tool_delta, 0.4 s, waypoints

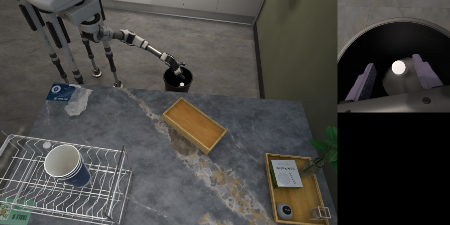R 171 1419 1306, 55 83 11, 18 1 -98, 62. Base. Camera 1704, 3 84 54, 100 -4 0

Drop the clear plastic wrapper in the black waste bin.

R548547364481502528540 B500500500
